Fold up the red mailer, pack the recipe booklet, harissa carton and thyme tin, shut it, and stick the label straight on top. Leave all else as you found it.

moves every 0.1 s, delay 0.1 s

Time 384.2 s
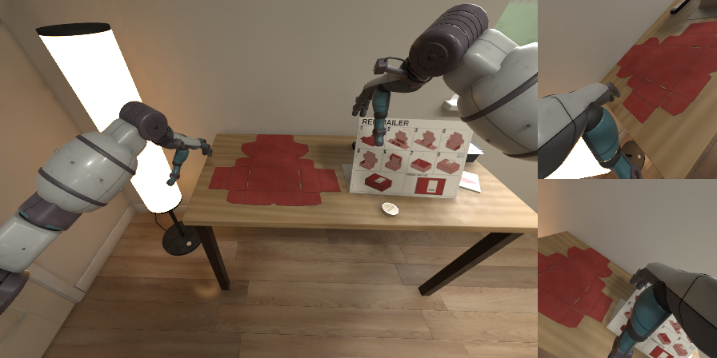C543 R570574384500600500499500600119t521470644i530645645m506641648e648563284 L430624392490599491465488407119t521544630i530341630m506339631e368599282 E500543

Rt502490489m500515487
Rt497496495i500505494
Rt497499498
R500501501t498501500i500499501m500499501 L501500501500501500500t500499501i500501501m500501501
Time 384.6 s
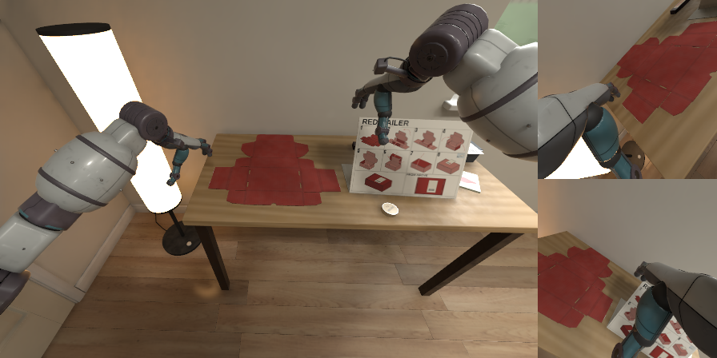C543 R570574384500600500499500600119t522456631i530659631m506660632e648563284 L430624392490599491465488407119t521544630i530341630m506339631e368599282 E500543

R498514512499499500500t500505504i500495505m500495505 L506503516500506500500t500495504i500504505m500505505
R496530526498497499500t500508508i500492508m500492508 L512507535500512500500t500493508i500508508m500508508
R495543536497497498500t500511510i500490509m500490509 L516511549500516500500t500489509i500510509m500510509
R495545539498497498500t501511509i500489509m500489509 L517511552500518500500t500489508i500511509m500511509
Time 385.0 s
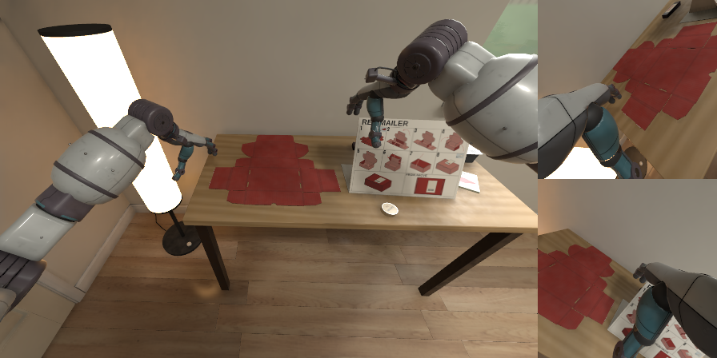C543 R569581391500600498496502600119t521462636i530653637m506654638e645565287 L433625402489599491454488412119t521539636i530346637m506345638e372599288 E500543

R494543537498497499500t501511507i500489508m500489508 L517509550501518499500t500489507i500511508m500511508
R494541535499496499500i500489508m500489508e481513516 L517508548501517499500i500511508m500511508
R494541535499496499500t500505503i500489508m500489508e479511517 L516508548501517500500t500495503i500511507m500511507
R495541536499497498500i500489507m500489507 L517510548501517500500t500497502i500511507m500511507
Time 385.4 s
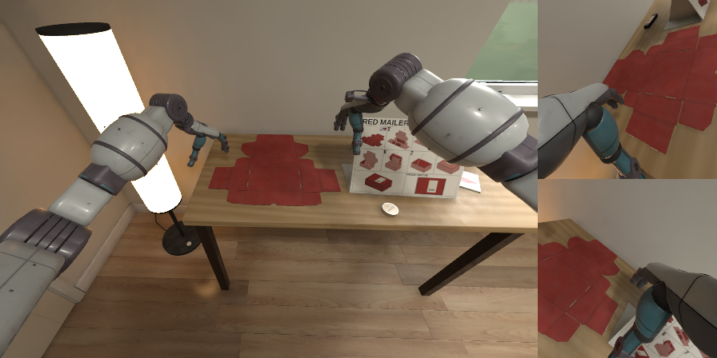C543 R566599406503600494491506599119t522474645i530640648m506640649e637572294 L440630422489599493433487427119t521526644i530360647m506359648e388595303 E500543

R494541536499497498500t500502501i500489505m500489504 L515514545502516500500t500498502i500511506m500511505
R494541535499497499500t500504503i500488504m500489502 L513520540502514500500t500496503i500511504m500511503
R495540534499497499500t500507504i500489501m500489500 L509527528501510501500t500493504i500512502m500511501
R495540534499496499500t500510505i500491500m500489500 L505534514t500491505i500510501m500511500
